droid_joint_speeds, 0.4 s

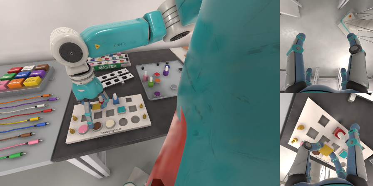R joints 35 40 -56 104 -130 89 26, 376 -203 64, 0 0 -100, -83 -56 0, 24, tips 0 -19 122, 80 0 120, 0 19 122, -76 0 121. L joints 92 99 -61 105 -64 111 -57, 350 442 526, 0 0 -100, 0 -100 0, 126, tips 0 73 123, 73 0 123, 0 -73 123, -73 0 123. Torso joints 500. Base. Head -60 45. Camera 117 -70 376, 35 -61 -71, -87 -50 0

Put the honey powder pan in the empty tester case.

[-0.01, -0.08, -0.05, -0.14, -0.05, -0.07, -0.02, 0.93, 0.000, 0.000, 0.000, 0.000, 0.000, 0.000, 0.000, 0.000, 0.000, 0.000, 0.000, 0.000, 0.00, 0.00, 0.00, 0.00, 0.00, 0.00, -0.01, 0.00, 0.000, 0.000, 0.000, 0.000, 0.000, 0.000, 0.000, 0.000, 0.000, 0.000, 0.000, 0.000, 0.000, 0.000, 0.000, 0.000, 0.00, 0.00]
